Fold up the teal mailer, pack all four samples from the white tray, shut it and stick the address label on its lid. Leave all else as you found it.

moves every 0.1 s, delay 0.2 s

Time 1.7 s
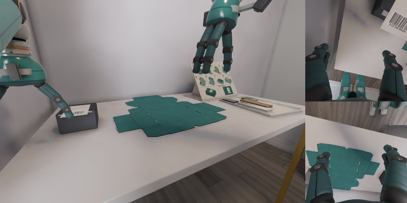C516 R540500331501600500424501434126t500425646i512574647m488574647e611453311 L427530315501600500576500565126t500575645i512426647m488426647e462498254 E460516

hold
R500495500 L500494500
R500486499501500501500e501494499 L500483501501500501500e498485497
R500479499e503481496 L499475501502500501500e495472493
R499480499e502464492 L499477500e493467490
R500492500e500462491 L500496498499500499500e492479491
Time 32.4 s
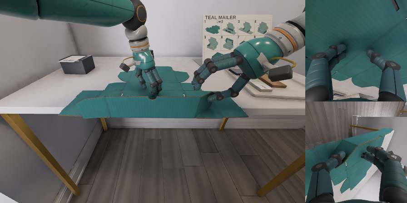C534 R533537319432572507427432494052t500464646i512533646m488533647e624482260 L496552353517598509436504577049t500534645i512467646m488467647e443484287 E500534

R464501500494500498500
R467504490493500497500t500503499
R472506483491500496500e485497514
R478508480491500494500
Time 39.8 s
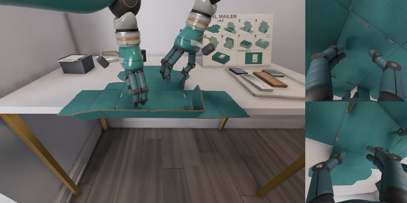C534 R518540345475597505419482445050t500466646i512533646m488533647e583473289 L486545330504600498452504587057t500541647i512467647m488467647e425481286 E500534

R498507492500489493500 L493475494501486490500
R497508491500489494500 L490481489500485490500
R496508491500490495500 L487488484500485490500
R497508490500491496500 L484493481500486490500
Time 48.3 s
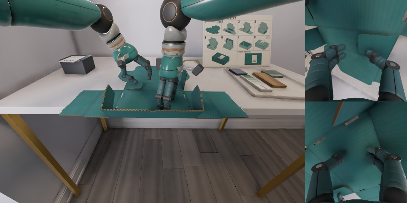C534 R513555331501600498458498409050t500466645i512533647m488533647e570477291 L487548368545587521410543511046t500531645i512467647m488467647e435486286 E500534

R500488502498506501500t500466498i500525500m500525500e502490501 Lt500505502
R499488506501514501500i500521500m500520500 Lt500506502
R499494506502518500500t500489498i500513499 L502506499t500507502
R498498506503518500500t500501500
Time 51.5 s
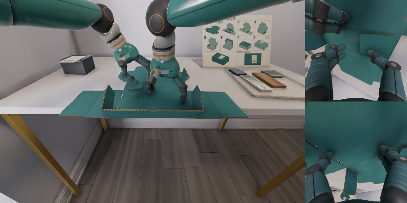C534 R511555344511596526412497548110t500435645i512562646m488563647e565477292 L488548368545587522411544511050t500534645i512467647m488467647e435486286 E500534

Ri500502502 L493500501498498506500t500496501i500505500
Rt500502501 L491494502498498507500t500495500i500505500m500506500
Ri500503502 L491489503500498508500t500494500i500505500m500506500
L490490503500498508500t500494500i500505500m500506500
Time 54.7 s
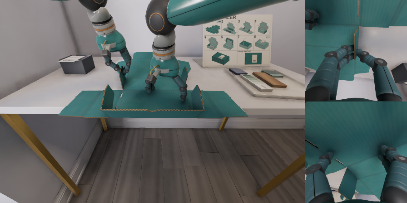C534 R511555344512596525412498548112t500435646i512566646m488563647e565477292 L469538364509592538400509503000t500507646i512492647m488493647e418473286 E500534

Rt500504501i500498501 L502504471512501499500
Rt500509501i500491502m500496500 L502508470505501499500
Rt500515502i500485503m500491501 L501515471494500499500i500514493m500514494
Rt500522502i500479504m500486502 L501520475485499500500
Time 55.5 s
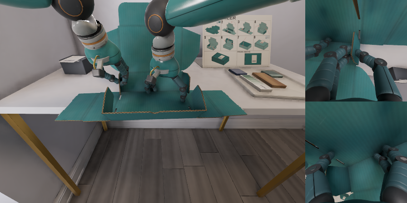C534 R511555344512596525412499548105t500438645i512569645m488551649e564477292 L470541345509589544401510499000t500504644i512489648m488492647e403473279 E500534

Rt500505501i500488503m500507499 L506517504486486499500
Rt500503501i500490503m500507499 L504517505485488499500
Rt500502501i500491503m500507499 L502519505483490497500t500487494i500517493
Rt500501501i500492502m500508499 L500521507482493496500
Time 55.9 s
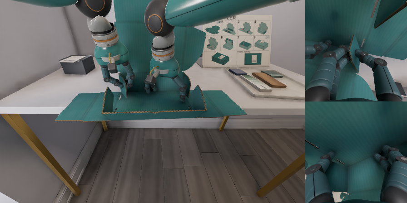C534 R511555344512596525412499548106t500438646i512569645m488552648e564477292 L473544344505596527403511478000t500504643i512487648m488493647e411474283 E500534

L498523507481494495500
Rt500499500i500492502m500509498 L497523507482495495500
L497524507485496497500
Ri500493502m500510498 L498527505489497498500
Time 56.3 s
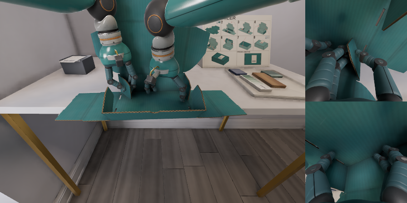C534 R511555344513596525412499547105t500439646i512569645m488552648e564477292 L475548345512599503407512464000t500504643i512485648m488494647e420478286 E500534

L498528503494498499500
L498529501
L498523501
L498522501
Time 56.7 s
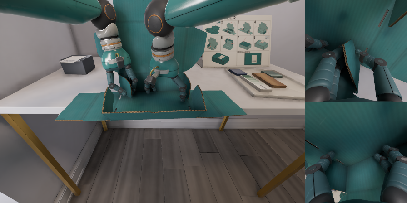C534 R511555344513596525412499547106t500438645i512569645m488553648e564477292 L475553346516598493409512460000t500504643i512486648m488494646e429482287 E500534

hold
Rt500498500
R502512501m500509499
R502503501t500497500i500494502m500510499
R502492501499500501500t500496500i500495502m500511499
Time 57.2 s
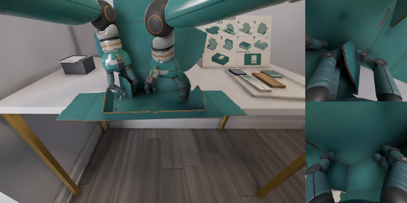C534 R511555344513596525412499547106t500438645i512569644m488553648e564477292 L475553346517598494409513460000t500505644i512486648m488495646e428482287 E500534

R502475501499493501500t500496500i500496502m500508499
R501462499499487502500m500505499
R501461497499483503500
R503465496499482503500
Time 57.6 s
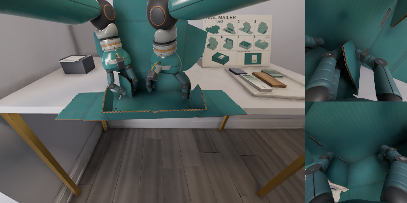C534 R512550343511596525410499544113t500435645i512565646m488563647e567474293 L475552346517598494409513460000t500505644i512486648m488495646e427482287 E500534

R508472494500482502500e527480495
R515480492501482503500
R522490490503482503500
R528498488504483504500
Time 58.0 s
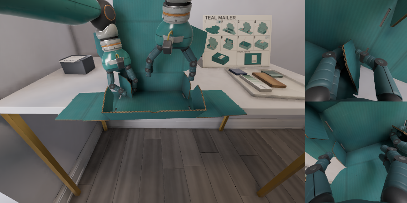C534 R513533340500596527402495519115t500433645i512566646m488565646e578465292 L475553346517598494409513460000t500505644i512486648m488495646e428482287 E500534

R530501487505483504500
R531501487506483504500
R531502488506483504500
R531502488506483504500
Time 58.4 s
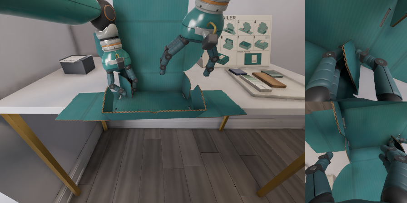C534 R524529334487594532401489492115t500433645i512566646m488565646e598463284 L475553346517598494409513460000t500505644i512486648m488495646e428482287 E500534

R531502487506483504500e538493466
R531501487506483504500
R531501487506483504500
R528502489505484503500
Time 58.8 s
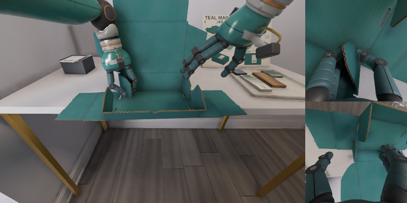C534 R537529327472589536407485465115t500433645i512566646m488566646e617461271 L475553346517598494409513460000t500505644i512486648m488495646e428482287 E500534

R517502495503491502500
R505502501500497501500
hold
hold
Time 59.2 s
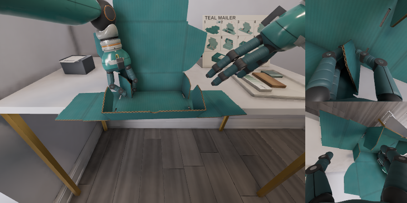C534 R548528321460584536417485446115t500433645i512566646m488566646e628458258 L475553346517598494409513460000t500505644i512486648m488495646e428482287 E500534

hold
hold
R500504504
R500504505
hold
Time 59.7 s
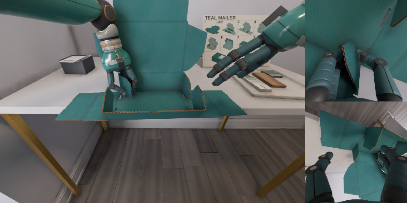C534 R548528321460585535418484446115t500433645i512566646m488566646e628458258 L475553346517598494409513460000t500505644i512486648m488495646e428482287 E500534

hold
R502504502500499500500t500501500i500499500m500499500
R511513497502494500500t500511500i500490500m500490500
R522524492504489501500t500507501i500497501m500497501
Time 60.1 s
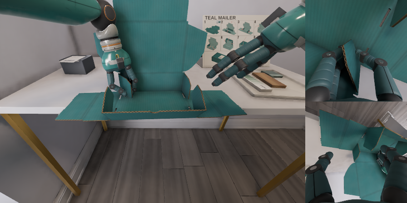C534 R548528322460585535418484445115t500433645i512566646m488565646e628458258 L475553346517598494409513460000t500505644i512486648m488495646e428482287 E500534

R527528489505486502500t500515502i500490502m500490502
R527528489505486502500t500502500i500495500m500495500
R526528489505486501500t500503499i500497499m500497499
R526528490506485501500t500496499i500498499m500498499
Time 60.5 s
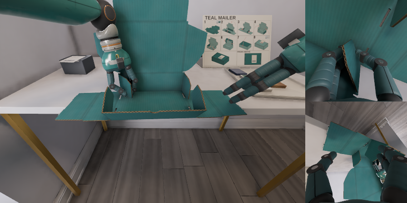C534 R557537317453581533428486432096t500445647i512558648m488558648e632459251 L475553346517598494409513460000t500505644i512486648m488495646e428482287 E500534

R526528490506485501500t500500499i500498499m500498499
R524529490505486501500t500501500i500497500
R512539496503491501500t500513501i500490501m500490501e500522499
R496547502t500501500i500499500m500499500
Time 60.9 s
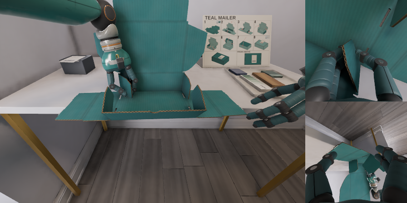C534 R569549311444578529444492417093t500444646i512554646m488554646e636463243 L475553346517598494409513460000t500505644i512486648m488495646e428482287 E500534

R480533506i500501500m500501500 L497521500496500502500
R472511506t500495499
R477486506501498499500
R486468504501495499500
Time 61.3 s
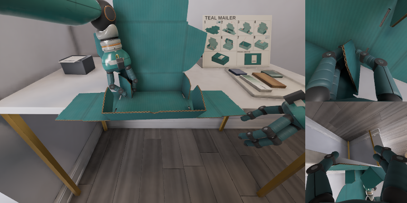C534 R565563311442576528449493414088t500447646i512552647m488551647e634474246 L475553346517598494409513460000t500505644i512486648m488495646e428482287 E500534

R490459504502494498500e502474500
R488460505504493497500
R484470505507494494500
R481480506511496491500
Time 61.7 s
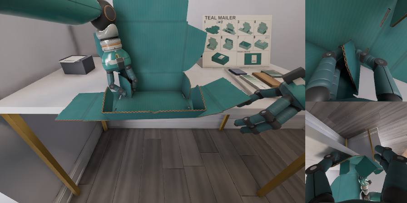C534 R559548311442577527455497411090t500446645i512553647m488553647e634466248 L475553346517598494409513460000t500505644i512486648m488495646e428482287 E500534

R481492505512497490500
R482499504512497490500t500501500e496508507
R483502504512498489500e497518506
R482502505513499488500
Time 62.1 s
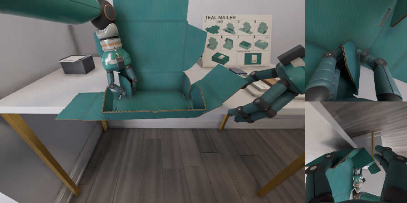C534 R551541312449579536462517409090t500445645i512553647m488553647e633460250 L475553346517598494409513460000t500505644i512486648m488495646e428482287 E500534

R478503504511502487500
R473502503507506487500
R470502504502510487500
R469501506498512487500
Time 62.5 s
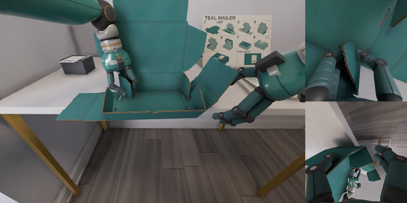C534 R543541313464579550466539414090t500446645i512553647m488553647e630469255 L475553346517598494409513460000t500505644i512486648m488495646e428482287 E500534

R474497514493508487500
R481492526488502489500
R486490531486495490500
R487493530488490490500
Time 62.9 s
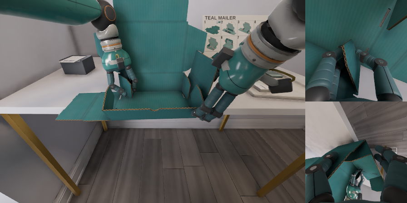C534 R532540316485585550463542417090t500446645i512553647m488553646e614477272 L475553346517598494409513460000t500505644i512486648m488495646e428482287 E500534

R487497521493486491500
R486499511498483493500
R484501506500482495500t500499500m500498500
R482505504498482495500m500497501
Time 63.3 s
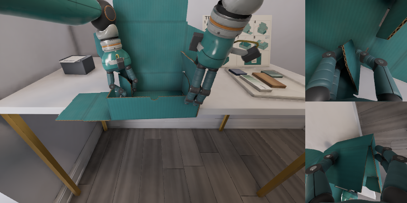C534 R527537325492593537482535408090t500447645i512553647m488555646e602471282 L475553346517598494409513460000t500505644i512486648m488495646e428482287 E500534

R483508504494483494500
R484511505490485494500m500497501
R486514505487488493500t500502501m500497500
R489515505485492491500
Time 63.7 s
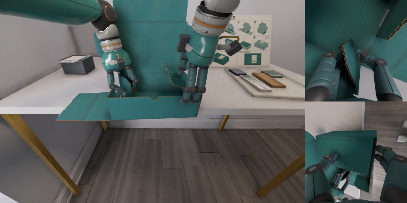C534 R520538326491595530508531405093t500444645i512554647m488554647e596470285 L475553346517598494409513460000t500505644i512486648m488495646e429482287 E500534

R493517505484497490500t500502501i500498500
R497520505484501489500t500502500m500501500
R501521505485504488500t500502500
R505520504487506487500i500498500
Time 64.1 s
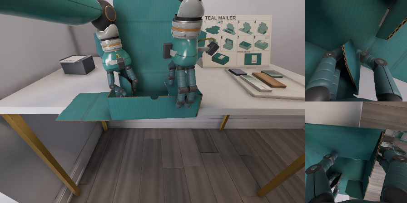C534 R517544327503600509520508402091t500445646i512554646m488551647e583471290 L475553346517598494409513460000t500505644i512486648m488495646e429482287 E500534

R510515504490509489500i500499500
R515509504494512493500
R518503504497514496500
R519499504499516498500i500501500
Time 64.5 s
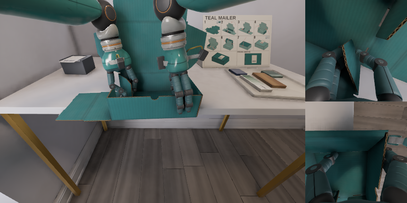C534 R520550327519598491509489401090t500446646i512552646m488552647e569475292 L475553346517598493409513460000t500505644i512486648m488495646e429482287 E500534

R517498504500513498500
hold
hold
hold
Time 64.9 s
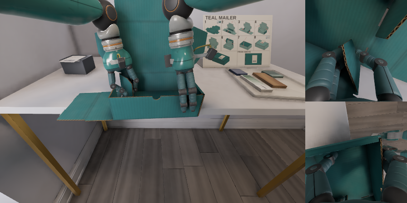C534 R525549327519597487493488401090t500445646i512553646m488552647e571475292 L476553346517598493409513460000t500505644i512486648m488494646e429482287 E500534

Rt500503500
hold
R508501502
R510500502
R509500503
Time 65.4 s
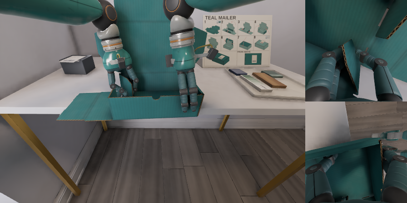C534 R525549327519597487493488401090t500445646i512553646m488552647e571475292 L476553346517598493409513460000t500505644i512486648m488494646e429482287 E500534

R507500503
R506501503501503499500
hold
hold
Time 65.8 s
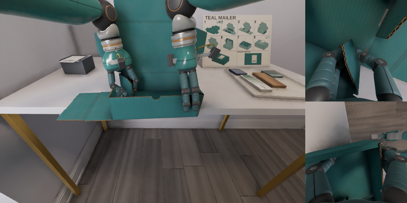C534 R526549327519597487493488401090t500446646i512553646m488552647e572475291 L475553346517598493409513460000t500505644i512486648m488494646e429482287 E500534

R507500503500503498500
R508498503
R509498503
hold
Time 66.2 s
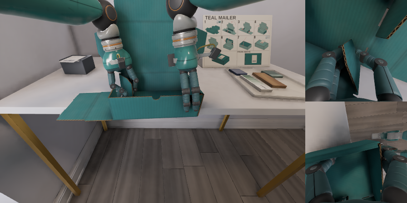C534 R526549327519597487493488401090t500446646i512553646m488552647e573474291 L476553346517598493409513460000t500505644i512486648m488494646e429482287 E500534

hold
R507501503501503498500
R505502503501500500500
R502504503501497502500
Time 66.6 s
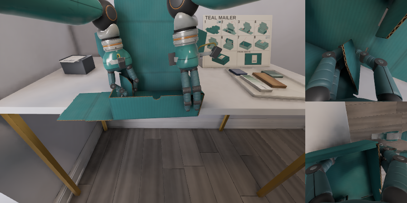C534 R527548327518597487493488401090t500446646i512553646m488552647e573474291 L476553346517598493409513460000t500505644i512486648m488494646e429482287 E500534

R498506503501495503500
R494507503501494503500
R494505502500496502500t500499500
R497502502
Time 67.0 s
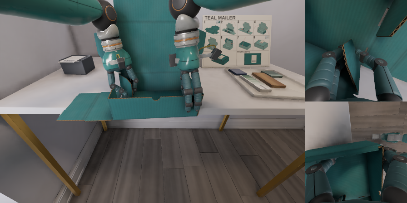C534 R526549328516598489501489401088t500448646i512553646m488553647e574475291 L475553347517598494409513460000t500505644i512486648m488494646e429482287 E500534

Rt500498500
R499501503500500500500
hold
hold
R499501502
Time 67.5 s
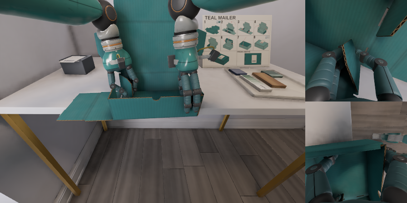C534 R525550328515598489504489401090t500446646i512553646m488553647e574475291 L475553347517598494409513460000t500505644i512486648m488494646e429482287 E500534

R499500502
R499500502
hold
hold
R500496501507499502500e515491499
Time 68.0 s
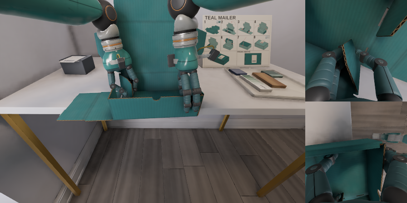C534 R525549327515598490504489401090t500446646i512553646m488553647e574475291 L475553347517598494409513460000t500505644i512486648m488494646e429482287 E500534

R501489500514498505500
R502486500517498506500
R502486500517498506500
R502486499517497506500
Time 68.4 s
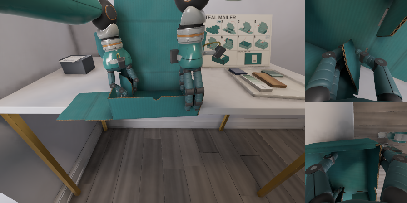C534 R525545327510599504506503400090t500446646i512553646m488553647e581472290 L475553347517598494409513460000t500505644i512486648m488494646e429482287 E500534

R503485499516499506500
R506489499511505505500
R508496501505511503500
R506505503498510501500
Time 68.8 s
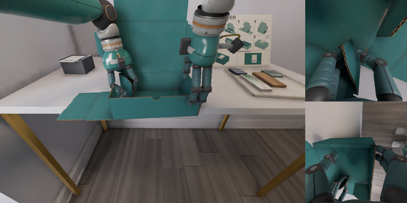C534 R526538326500596528506528404090t500446646i512553646m488553647e593467286 L475553347517598494409513460000t500505644i512486648m488494646e429482287 E500534

R503512504493506500500
R501516503492502500500
R500516501493500500500
R501517501494500500500
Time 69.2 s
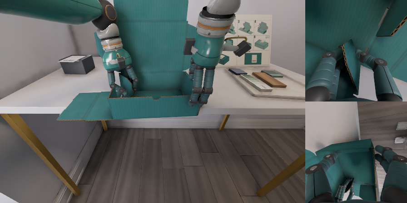C534 R528540326502597525493525403091t500445645i512553646m488554647e595468285 L475553347517598494409513460000t500505644i512486648m488494646e429482287 E500534

Rt500503501
hold
Rt500505502
hold
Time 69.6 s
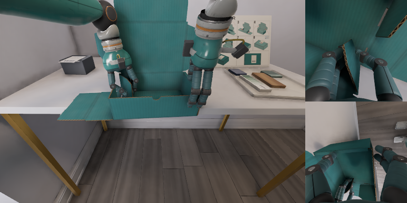C534 R528541326501597525493525403093t500443644i512553646m488553647e595469286 L475553347517598494409513460000t500505644i512486648m488494646e429482287 E500534

Rt500506502
R502512503492499500500t500508502i500495500m500496500
R502504507487495500500t500513501m500490500
R500494512481491500500i500495500m500495500
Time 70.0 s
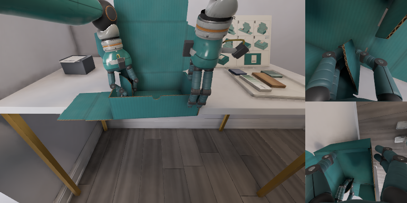C534 R528540326501597525493525404093t500443645i512553646m488553647e595469286 L475553347517598494409513460000t500505644i512486648m488494646e429482288 E500534

R494487517480491499500i500495500m500501500
R488485521483495498500t500502500i500495500m500501500
R483492527491502496500t500499500i500499500
R482508527496508494500t500499500
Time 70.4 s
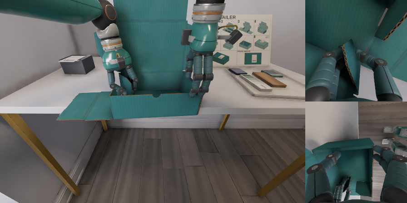C534 R527536330502600506503506400079t500454645i512548646m488551647e590467288 L475552347517598494409513460000t500505644i512486648m488494646e428482287 E500534

R489527518499507495500t500502500
R498540508t500503500
R502545503t500499500i500499500e495520498
R502542502t500511500i500489500m500490500 L495521498
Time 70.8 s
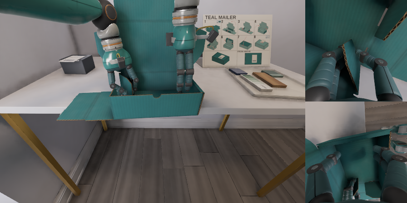C534 R522541338509600500495501400079t500453645i512547646m488551647e574469292 L475553346517598494409513460000t500505644i512486648m488494646e429482287 E500534

R501533502t500501500i500496500m500497500
R500525502t500501500m500495500
R500517502m500497500
Ri500501500m500494501
